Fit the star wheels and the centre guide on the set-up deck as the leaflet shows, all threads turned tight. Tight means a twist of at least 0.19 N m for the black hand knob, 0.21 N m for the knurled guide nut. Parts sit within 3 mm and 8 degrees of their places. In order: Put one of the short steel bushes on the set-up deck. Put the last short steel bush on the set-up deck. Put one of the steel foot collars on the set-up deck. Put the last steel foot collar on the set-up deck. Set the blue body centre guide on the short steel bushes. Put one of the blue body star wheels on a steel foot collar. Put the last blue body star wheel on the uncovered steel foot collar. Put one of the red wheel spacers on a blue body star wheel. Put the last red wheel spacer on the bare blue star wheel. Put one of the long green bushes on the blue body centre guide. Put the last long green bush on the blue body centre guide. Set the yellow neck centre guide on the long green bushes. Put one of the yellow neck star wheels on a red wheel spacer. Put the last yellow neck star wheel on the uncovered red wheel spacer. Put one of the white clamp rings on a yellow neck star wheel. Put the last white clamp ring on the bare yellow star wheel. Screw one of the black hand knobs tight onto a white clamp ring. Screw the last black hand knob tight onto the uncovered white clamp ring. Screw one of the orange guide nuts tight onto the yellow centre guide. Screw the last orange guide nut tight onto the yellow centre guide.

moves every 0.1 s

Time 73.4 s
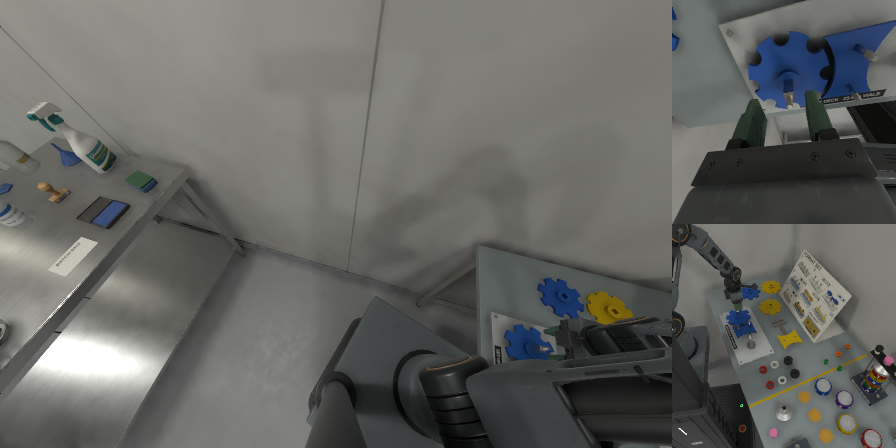C558 R640659260500600500469501405052e591543246

R531496525499510501500
R535503528500516500500
R537507530500518500500
R541509533500518500500
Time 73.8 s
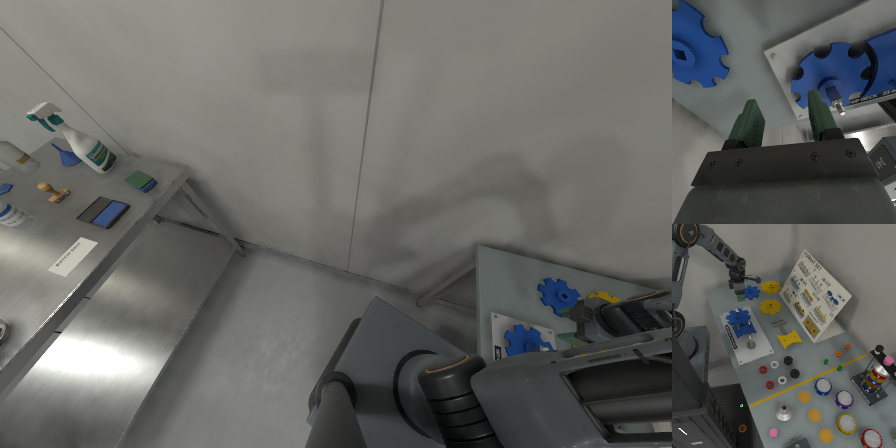C558 R654660271500600500449500414055e598549252

R543510535500517500500
R543510535500517500500
R541510533500518499500
R540511532500518499500
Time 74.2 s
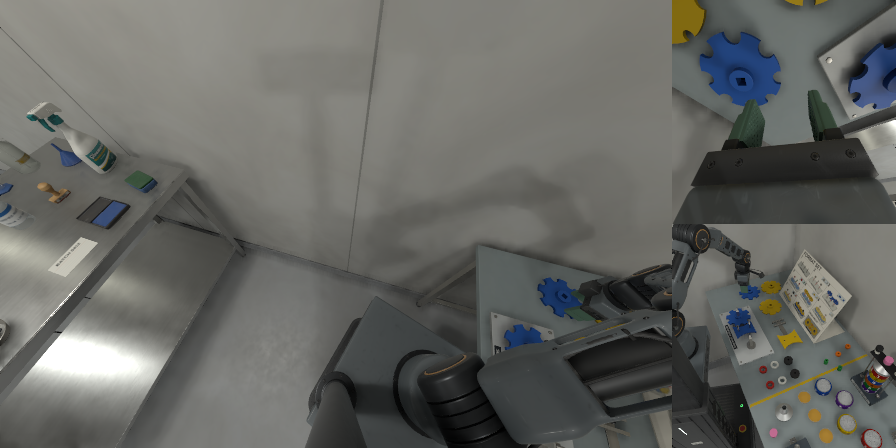C558 R672664286500600499429499430055e609562259

R535512528501515499500
R529512523501512500500
R519512515
R511511509
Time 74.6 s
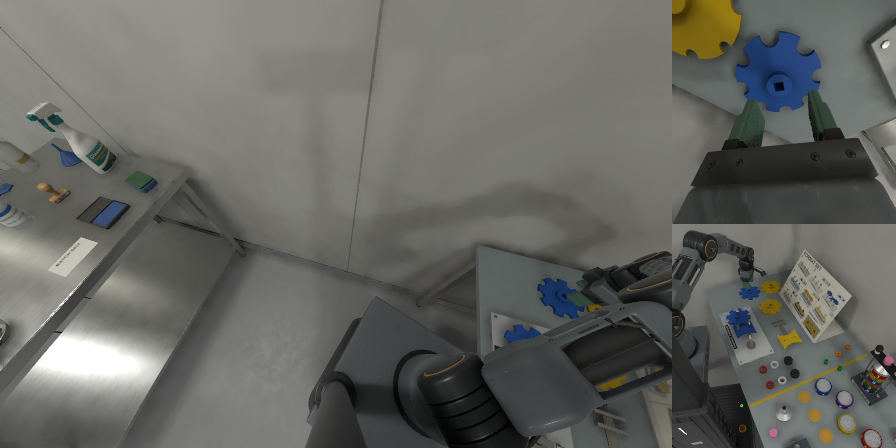C558 R682669294499600500420499440055e616576264

R505507504500500499500
hold
hold
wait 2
R500507500500501500500
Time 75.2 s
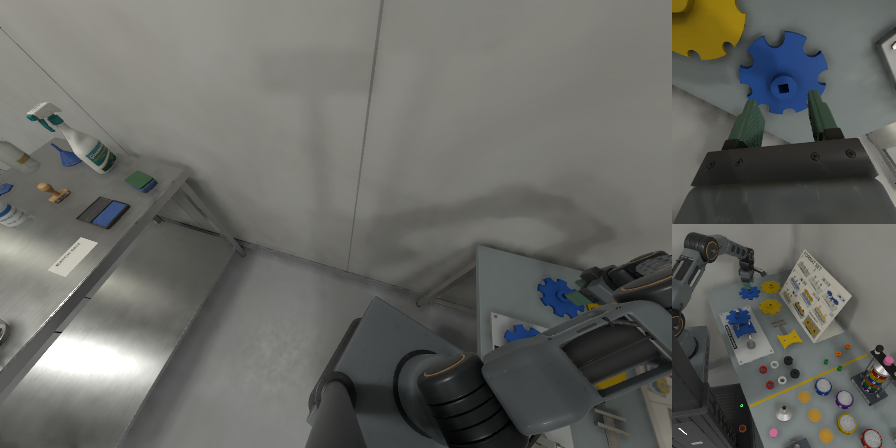C558 R683671295500600500420500440055e617578265

R500515500
R500522500500501500500
R501523500500501500500
R500520500
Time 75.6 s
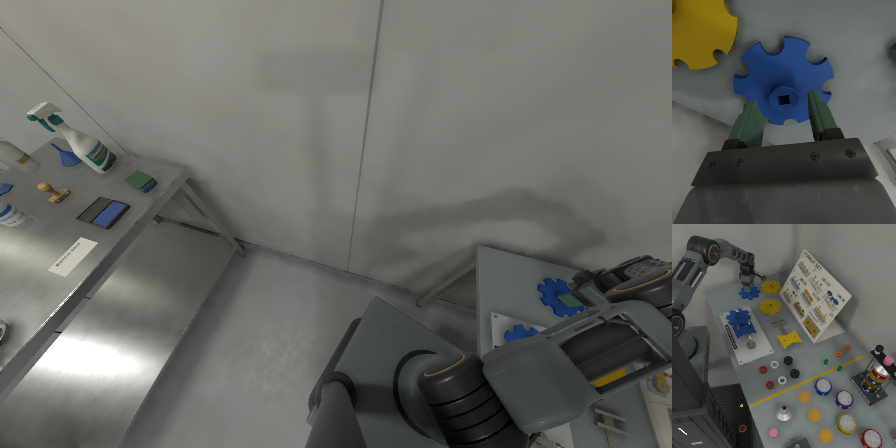C558 R683678295500600500419500442055e619582266

R500514500
R500507500
R500503500
hold
